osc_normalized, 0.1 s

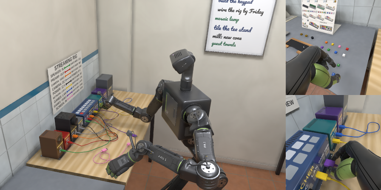R 431 -664 854, 55 -28 -79, -47 -88 -2, 5, tips 16 37 124, 15 68 125, 7 45 62, -11 43 56, -22 42 51. L 474 216 981, 16 -46 -87, -95 -31 -1, 10, tips 15 -29 124, 15 -65 126, 6 -43 74, -10 -40 66, -21 -39 59. Base. Camera 630 1159 1826, -27 -87 -42, -96 28 4

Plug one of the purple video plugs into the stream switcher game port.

[0.003, 0.002, 0.005, 0.000, 0.000, 0.000, 1.00, 0.000, 0.000, 0.000, 0.000, 0.000, 0.000, 0.000, 0.000, 0.000, 0.000, 0.000, 0.000, 0.000, 0.000, 0.000, 0.000, 0.000, 0.000, 0.000, 0.000, 0.000, 0.80, 0.000, 0.000, 0.000, 0.000, 0.000, 0.000, 0.000, 0.000, 0.000, 0.000, 0.000, 0.000, 0.000, 0.000, 0.000, 0.000, 0.000, 0.000]
